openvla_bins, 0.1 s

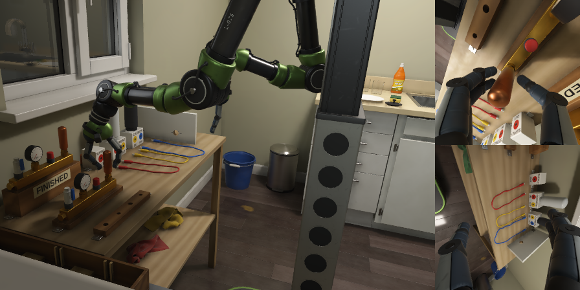R -69 -107 1270, -62 66 43, -72 -69 2, 126, tips 0 -75 146, 12 74 147, -12 74 147. L -364 62 1166, 13 92 36, -97 19 -15, 34, tips 0 25 144, 12 -26 146, -12 -26 146. Base. Camera 1377, 5 -94 -34

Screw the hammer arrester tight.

128 128 128 128 128 128 255 128 128 128 128 128 128 128 128 128 128 128 128 131 88 113 74 128 128 128 128 128 128 128 128 128 128 128 128
